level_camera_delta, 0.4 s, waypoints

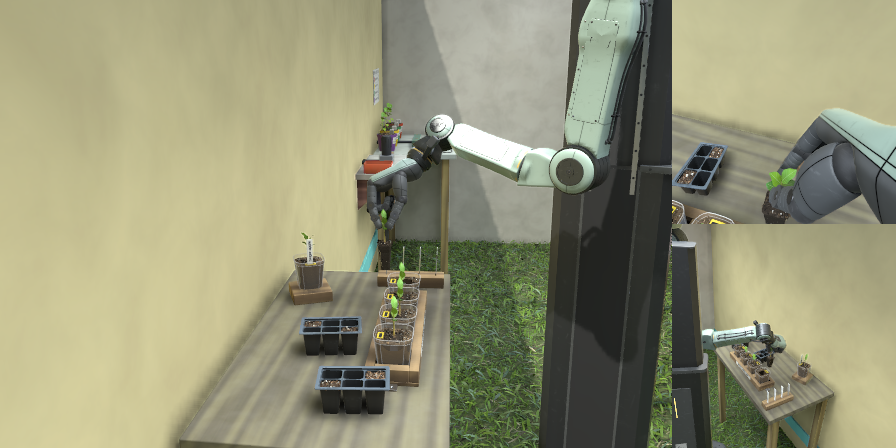R 100 410 1455, -12 88 -46, -97 0 24, 0, tips 19 44 148, 22 68 150, 8 53 84, -13 49 75. Base. Camera 633, -1 27 96, 100 3 0

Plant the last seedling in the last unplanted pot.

R534510495500502503501t500502499i500497499m500500500r500500500 B500500500
